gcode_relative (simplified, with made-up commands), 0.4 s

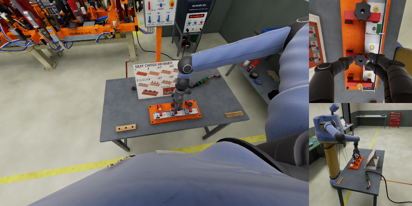R 535 -235 105, 0 0 -100, -100 2 0, 38, tips 0 -31 177, 15 29 178, -15 30 178. Base. Head -8 58. Camera 125 -17 844, 52 -7 -85, -14 -99 0

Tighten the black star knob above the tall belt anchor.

G91 G1 X0.3 Y0.5 Z0.9 A0.1 B-0.2 C41.5 S38.1
